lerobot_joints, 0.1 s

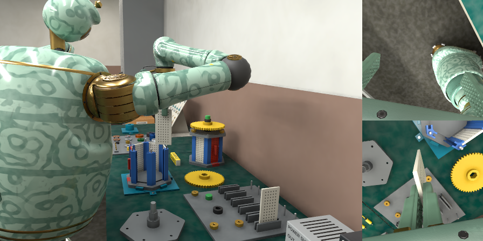R joints 113 40 -80 121 153 -126 12, 394 -146 313, 0 -1 -100, 90 43 -1, 4. L joints 149 80 -117 118 156 -133 87, 382 399 323, 0 1 -100, 0 -100 -1, 110. Torso joints 270. Base. Camera -400 -737 487, 82 54 -20, 55 -83 1
{"right_j1.pos": 113.0, "right_j2.pos": 40.1, "right_j3.pos": -79.7, "right_j4.pos": 120.9, "right_j5.pos": 152.6, "right_j6.pos": -126.0, "right_j7.pos": 12.5, "right_grip.pos": 4, "left_j1.pos": 148.8, "left_j2.pos": 80.1, "left_j3.pos": -117.0, "left_j4.pos": 117.8, "left_j5.pos": 155.7, "left_j6.pos": -133.3, "left_j7.pos": 87.1, "left_grip.pos": 100, "t1.pos": 270.4, "forward.pos": 0.0, "left.pos": 0.0, "turn_left.pos": 0.0}

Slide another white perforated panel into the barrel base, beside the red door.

{"right_j1.pos": 114.0, "right_j2.pos": 28.8, "right_j3.pos": -80.9, "right_j4.pos": 116.7, "right_j5.pos": 149.8, "right_j6.pos": -121.8, "right_j7.pos": 21.2, "right_grip.pos": 0, "left_j1.pos": 148.7, "left_j2.pos": 80.1, "left_j3.pos": -116.9, "left_j4.pos": 117.8, "left_j5.pos": 155.6, "left_j6.pos": -133.2, "left_j7.pos": 87.0, "left_grip.pos": 100, "t1.pos": 270.8, "forward.pos": 0.0, "left.pos": 0.0, "turn_left.pos": 0.0}
